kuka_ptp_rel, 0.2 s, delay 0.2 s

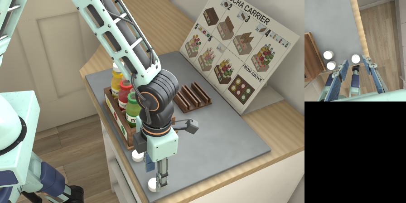R joints -13 27 -33 121 24 38 -55, 420 -107 65, 0 0 -100, 31 -95 0, 52. Torso joints 400. Base. Camera 355 -557 738, 9 73 -68, 99 -12 0

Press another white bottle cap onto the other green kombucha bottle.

PTP_REL {A1 0.94, A2 1.15, A3 1.01, A4 0.14, A5 0.91, A6 -1.22, A7 -0.87}
GRIP(20.4)
